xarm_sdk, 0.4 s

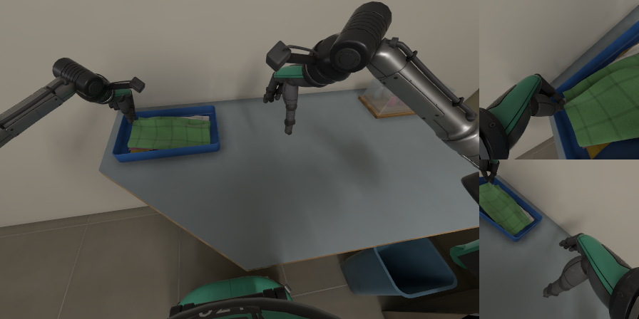R 476 -160 180, -1 8 -100, 99 16 0, 96, tips 15 -12 123, 21 104 125, 4 106 125, -13 106 122, -28 104 102. L 650 248 59, 0 7 -100, -100 3 0, 0, tips 10 -43 125, 17 -50 125, 6 -45 63, -10 -43 56, -22 -42 51. Base. Head -9 46. Camera 130 -12 472, 60 -10 -80, -15 -99 2
right.set_servo_cartesian([476.3, -159.7, 179.9, 179.8, -4.5, 98.9])
right.set_gripper_position(850)
right.move_thumb(14.8, -12.3, 122.7)
right.move_index(20.9, 104.2, 124.7)
right.move_middle(3.8, 106.3, 125.4)
right.move_ring(-12.7, 106.4, 121.9)
right.move_little(-28.2, 104.3, 102.3)
left.set_servo_cartesian([649.9, 248.2, 59.3, -180.0, 3.9, -91.5])
left.set_gripper_position(0)
left.move_thumb(10.2, -42.6, 124.8)
left.move_index(17.4, -50.1, 125.2)
left.move_middle(6.4, -44.8, 62.6)
left.move_ring(-10.1, -42.6, 55.7)
left.move_little(-21.9, -41.7, 51.0)
base.move(0.0, 0.0, 0.0)
head.move(-8.6, 45.9)

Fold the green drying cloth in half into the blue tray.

right.set_servo_cartesian([476.1, -159.9, 180.1, 179.8, -4.5, 98.9])
right.move_thumb(14.9, -12.5, 122.6)
right.move_index(20.9, 105.9, 124.0)
right.move_middle(3.8, 106.2, 125.3)
right.move_ring(-12.6, 106.6, 121.8)
right.move_little(-28.1, 103.7, 102.2)
left.set_servo_cartesian([651.0, 247.0, 64.1, -180.0, 3.7, -91.6])
left.move_thumb(16.2, -57.0, 120.6)
left.move_index(19.2, -37.1, 119.8)
left.move_middle(6.4, -44.8, 62.4)
left.move_ring(-10.2, -42.8, 55.3)
left.move_little(-21.3, -40.9, 51.3)
head.move(-8.7, 45.9)
